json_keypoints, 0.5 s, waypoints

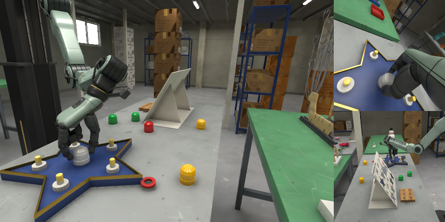R 463 -479 59, 0 0 -100, -68 -74 0, 22, tips 19 27 149, 20 84 150, 8 54 76, -13 51 68. Base. Camera 778 -913 330, -14 95 -28, 99 15 3
{"arm": {"points": [462.1, -478.6, 179.3, 476.9, -463.2, 59.4, 448.4, -494.4, 59.3], "thumb": [19.4, 27.4, 148.9], "index": [19.6, 84.0, 150.2], "middle": [8.1, 53.6, 75.9], "ring": [-13.5, 51.4, 67.6]}, "base": [0.0, 0.0, 0.000]}

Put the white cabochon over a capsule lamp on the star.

{"arm": {"points": [462.2, -478.5, 178.0, 480.7, -467.3, 58.0, 442.7, -488.6, 58.0], "thumb": [19.6, 26.3, 149.0], "index": [19.6, 85.1, 150.2], "ring": [-13.4, 51.0, 67.7]}}
